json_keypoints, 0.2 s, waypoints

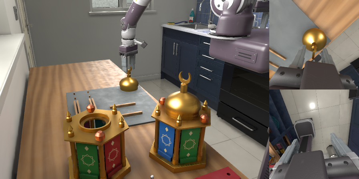R 330 -248 328, 0 0 -100, 0 -100 0, 94. L 549 347 124, 1 1 -100, 50 -87 0, 48. Base. Camera -482 730 464, 85 -35 -39, -38 -93 0
{"right": {"points": [330.6, -248.4, 447.5, 330.3, -191.4, 327.5, 330.3, -305.4, 327.5]}, "left": {"points": [548.8, 345.8, 243.8, 566.5, 317.0, 123.7, 532.5, 376.2, 123.9]}, "base": [0.0, 0.0, 0.000]}

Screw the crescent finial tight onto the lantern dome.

{"right": {"points": [330.7, -248.4, 447.5, 330.5, -191.4, 327.5, 330.5, -305.4, 327.5]}, "left": {"points": [548.7, 345.6, 243.7, 556.4, 334.1, 123.6, 542.2, 358.7, 123.8]}, "base": [-0.1, 0.0, 0.000]}
